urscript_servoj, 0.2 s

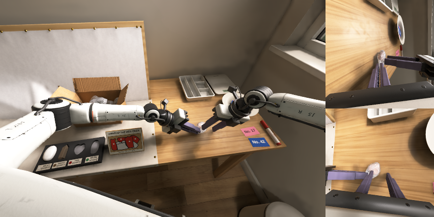R joints 85 37 -104 89 -85 55 35, 519 -116 27, 9 31 -94, 26 -92 -28, 48. L joints 59 33 -89 93 -97 23 66, 491 -59 21, 25 -78 -57, 17 -54 82, 4. Torso joints 303. Base. Head 15 48. Camera 143 21 530, 65 17 -74, 26 -97 0
servoj([1.4876, 0.6478, -1.8195, 1.5483, -1.4881, 0.9643, 0.6090]) # right
rq_move(159) # right
servoj([1.0321, 0.5755, -1.5511, 1.6254, -1.6977, 0.3940, 1.1528]) # left
rq_move(246) # left
set_torso([0.303])
set_base([0.000, 0.000, 0.0000])
set_head([0.2611, 0.8366])

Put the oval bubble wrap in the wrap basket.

servoj([1.4741, 0.6205, -1.8437, 1.5112, -1.5095, 0.9767, 0.6278]) # right
rq_move(163) # right
servoj([1.0340, 0.5736, -1.5495, 1.6200, -1.6825, 0.4000, 1.1411]) # left
rq_move(255) # left
set_torso([0.302])
set_base([0.000, 0.000, 0.0005])
